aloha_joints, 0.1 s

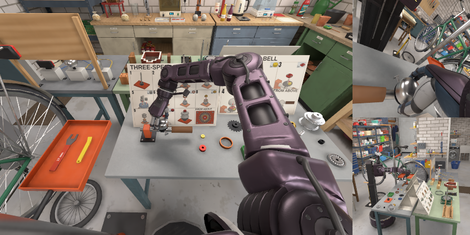R joints 99 38 -122 73 145 -72 -103, 498 -156 101, 0 0 -100, -49 87 0, 59, tips 12 3 104, 21 75 105, 5 75 106, -8 35 47, -18 35 43. Torso joints 682. Base. Head -27 47. Camera 123 -37 552, 61 -31 -73, -45 -89 0
[1.736, 0.655, -2.127, 1.266, 2.531, -1.265, -1.806, 0.73, 0.012, 0.003, 0.104, 0.021, 0.075, 0.105, 0.005, 0.075, 0.106, -0.008, 0.035, 0.047, -0.018, 0.035, 0.043, 0.682, 0.000, 0.000, 0.000, -0.470, 0.821]

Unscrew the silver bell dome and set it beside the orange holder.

[1.766, 0.828, -2.104, 1.527, 2.395, -0.898, -1.289, 0.84, 0.013, -0.001, 0.104, 0.020, 0.079, 0.105, 0.005, 0.079, 0.106, -0.008, 0.034, 0.052, -0.018, 0.033, 0.047, 0.682, 0.000, 0.000, 0.000, -0.469, 0.821]
